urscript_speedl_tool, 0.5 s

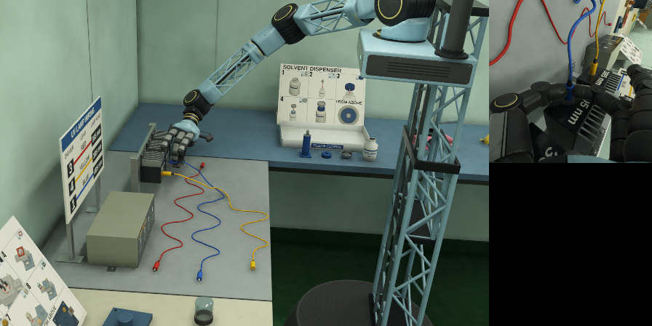R -201 802 1768, -21 53 -82, -1 -84 -54, 6, tips 0 -17 158, 30 95 176, 0 12 160, -30 94 176. Camera 898, 2 41 91, 100 -6 0

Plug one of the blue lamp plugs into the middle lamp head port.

speedl(in_tool([-0.015, 0.001, 0.003, 0.00, 0.00, 0.00]), a=5)
rq_move(255)
set_thumb([0.000, 0.013, -0.009])
set_index([0.000, 0.000, 0.000])
set_middle([0.000, -0.018, -0.014])
set_ring([0.000, 0.000, 0.000])
